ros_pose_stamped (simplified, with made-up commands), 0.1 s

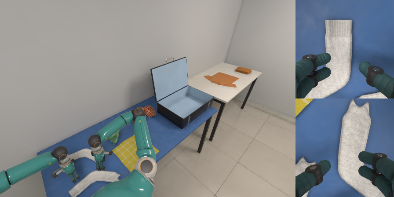R 382 -93 123, 1 -1 -100, -80 60 -1, 39, tips 0 -29 146, 12 27 146, -12 27 146. L 425 82 123, 0 0 -100, 99 13 0, 40, tips 0 29 146, 12 -28 147, -12 -28 147. Base. Camera -232 22 1011, 63 -53 -56, -65 -76 -1
right_pose: {position: {x: 0.3821, y: -0.0928, z: 0.1229}, orientation: {x: 0.447, y: -0.894, z: 0.007, w: 0.000}}
right_gripper: {position: 0.0394}
right_thumb: {thumb_x: 0.0000, thumb_y: -0.0291, thumb_z: 0.1456}
right_index: {index_x: 0.0115, index_y: 0.0274, index_z: 0.1463}
right_middle: {middle_x: -0.0115, middle_y: 0.0274, middle_z: 0.1463}
left_pose: {position: {x: 0.4254, y: 0.0822, z: 0.1233}, orientation: {x: 0.660, y: 0.752, z: 0.000, w: 0.001}}
left_gripper: {position: 0.0396}
left_thumb: {thumb_x: 0.0000, thumb_y: 0.0289, thumb_z: 0.1456}
left_index: {index_x: 0.0115, index_y: -0.0277, index_z: 0.1466}
left_middle: {middle_x: -0.0115, middle_y: -0.0277, middle_z: 0.1466}
base: {forward: 0.0000, left: 0.0000, turn_left: 0.000}

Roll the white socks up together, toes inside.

right_pose: {position: {x: 0.3585, y: -0.0883, z: 0.0939}, orientation: {x: 0.380, y: -0.925, z: 0.004, w: -0.002}}
right_gripper: {position: 0.0398}
right_thumb: {thumb_x: 0.0000, thumb_y: -0.0294, thumb_z: 0.1452}
right_index: {index_x: 0.0115, index_y: 0.0276, index_z: 0.1463}
right_middle: {middle_x: -0.0115, middle_y: 0.0276, middle_z: 0.1463}
left_pose: {position: {x: 0.4115, y: 0.0710, z: 0.0953}, orientation: {x: 0.650, y: 0.760, z: 0.000, w: 0.001}}
left_gripper: {position: 0.0403}
left_thumb: {thumb_x: 0.0000, thumb_y: 0.0289, thumb_z: 0.1457}
left_index: {index_x: 0.0115, index_y: -0.0281, index_z: 0.1460}
left_middle: {middle_x: -0.0115, middle_y: -0.0281, middle_z: 0.1460}
base: {forward: 0.0000, left: -0.0001, turn_left: 0.000}
